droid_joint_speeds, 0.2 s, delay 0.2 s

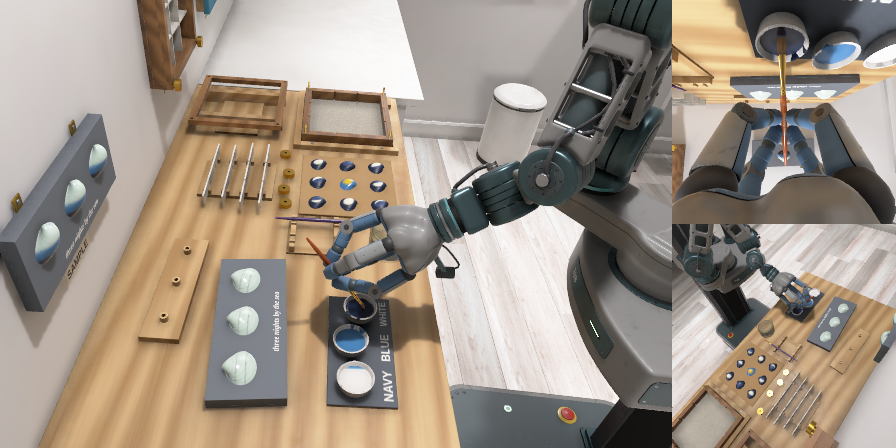R joints 50 -103 24 145 40 -28 6, 556 55 107, 82 12 -56, 30 75 60, 13, tips 0 -15 157, 15 0 158, 0 17 157, -14 0 157. Torso joints 574. Base. Camera 563 620 670, 1 -77 -64, -99 -7 8

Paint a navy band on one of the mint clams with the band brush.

[0.01, 0.03, 0.01, 0.02, -0.03, -0.08, -0.04, 1.00, 0.000, 0.000, 0.000, -0.001, -0.005, 0.004, 0.000, 0.000, 0.000, 0.000, -0.005, 0.004, 0.000, 0.000, 0.000, 0.00]
